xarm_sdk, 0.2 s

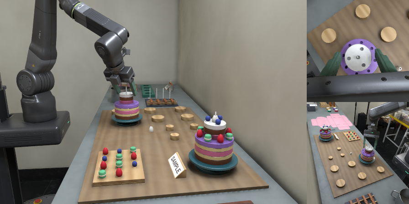R 463 -156 148, 29 44 -85, 83 -55 0, 71. Base. Camera 423 -1140 357, 15 96 -25, 99 -16 0
arm.set_servo_cartesian([463.3, -156.5, 147.5, -179.8, -31.7, 56.5])
arm.set_gripper_position(548)
base.move(0.0, 0.0, 0.0)

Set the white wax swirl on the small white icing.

arm.set_servo_cartesian([461.3, -169.9, 179.1, -180.0, -31.7, 56.5])
base.move(0.1, 0.2, 0.0)
